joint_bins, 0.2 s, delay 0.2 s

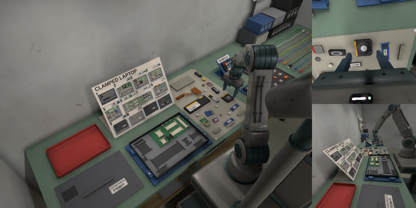R joints 29 24 -11 110 7 46 43, 426 -290 61, 0 0 -100, -100 -4 0, 67. Torso joints 440. Base. Camera -131 597 986, 58 -37 -73, -56 -83 -2

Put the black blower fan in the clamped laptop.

128 128 128 128 128 128 128 155 128 128 128 128
